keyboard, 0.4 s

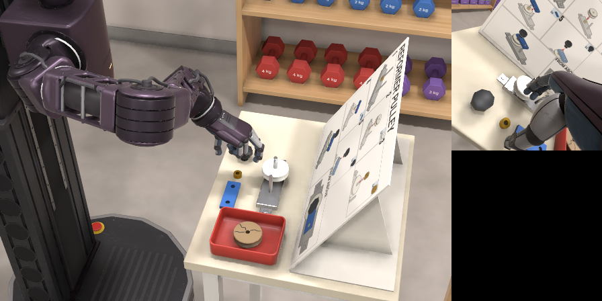R -3 996 1075, 3 100 5, 98 -2 -22, 66, tips 12 0 105, 20 79 105, 5 79 105, -8 34 55, -18 33 50. Base. Camera 1063, -2 68 74, 100 3 0

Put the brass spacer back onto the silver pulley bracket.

> a1 f7 k2 e1
